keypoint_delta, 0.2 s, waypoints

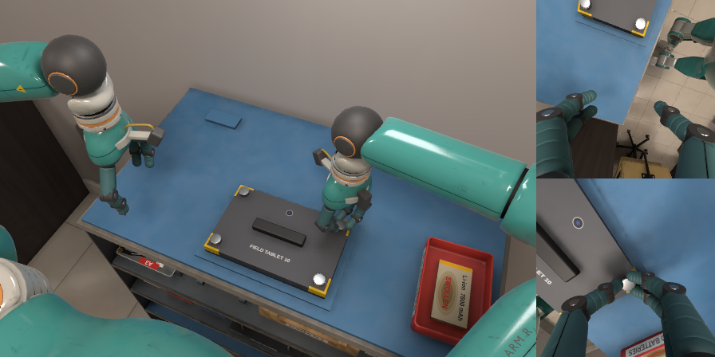R 107 649 397, 0 100 -1, 81 1 58, 6, tips 0 -12 144, 12 10 145, -12 13 146. L -243 539 416, 0 100 1, -15 1 -99, 79, tips 0 49 145, 12 -48 147, -12 -48 146. Base. Camera 700, -3 79 61, 100 4 0

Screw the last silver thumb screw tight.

R501500500503500505496500494t500531481i500478488m500473486 L500500500500500495501500504t500500500i500500500m500500500 B500500500
